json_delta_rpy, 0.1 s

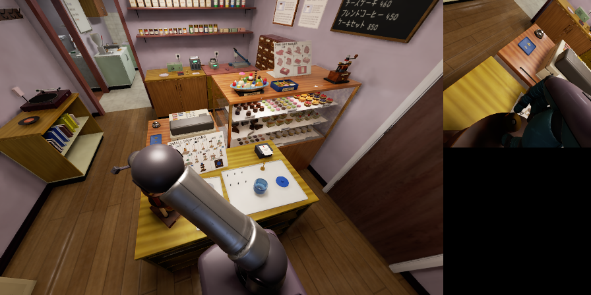R 594 358 324, -1 -1 -100, 99 16 -2, 21, tips 15 22 125, 15 72 126, 6 44 70, -10 41 63, -22 39 57. Base. Camera 20 132 979, 68 -22 -70, -30 -95 0

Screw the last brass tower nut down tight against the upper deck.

{"arm": {"position": {"x": 0.6, "y": -0.2, "z": -0.3}, "rotation": {"roll": -0.1, "pitch": 0.1, "yaw": 8.2}}}
